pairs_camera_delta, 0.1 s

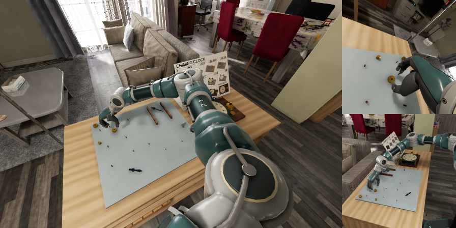R -328 62 732, 1 68 74, -100 -6 7, 42, tips 15 18 124, 24 76 125, 6 76 125, -10 40 66, -21 39 59. Base. Head -49 47. Camera 642, 0 -68 -74

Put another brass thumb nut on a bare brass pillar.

position x=+0 y=+5 z=+5 grip=-5 thumb thumb_x=+0 thumb_y=+4 thumb_z=+0 index index_x=+0 index_y=-4 index_z=+0 middle middle_x=+0 middle_y=-4 middle_z=+0 ring ring_x=+0 ring_y=+0 ring_z=+0 little little_x=+0 little_y=+0 little_z=+0 | head pan=+0.1 tilt=+0.0
